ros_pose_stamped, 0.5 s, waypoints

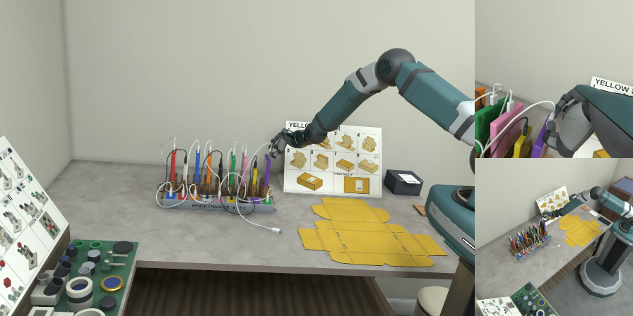R 421 -648 186, 51 -20 -84, -4 -98 21, 2, tips 18 33 107, 20 56 109, 7 45 62. Base. Camera 719 731 707, -12 -92 -37, -99 9 10
pose: {position: {x: 0.4214, y: -0.6483, z: 0.1860}, orientation: {x: 0.959, y: 0.006, z: 0.263, w: 0.108}}
gripper: {position: 0.0023}
thumb: {thumb_x: 0.0180, thumb_y: 0.0334, thumb_z: 0.1070}
index: {index_x: 0.0196, index_y: 0.0564, index_z: 0.1085}
middle: {middle_x: 0.0067, middle_y: 0.0452, middle_z: 0.0617}
base: {forward: 0.0000, left: 0.0000, turn_left: 0.000}

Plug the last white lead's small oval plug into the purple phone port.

pose: {position: {x: 0.4211, y: -0.6480, z: 0.1811}, orientation: {x: 0.964, y: 0.014, z: 0.248, w: 0.099}}
gripper: {position: 0.0000}
thumb: {thumb_x: 0.0191, thumb_y: 0.0438, thumb_z: 0.1017}
index: {index_x: 0.0207, index_y: 0.0468, index_z: 0.1028}
middle: {middle_x: 0.0067, middle_y: 0.0452, middle_z: 0.0616}
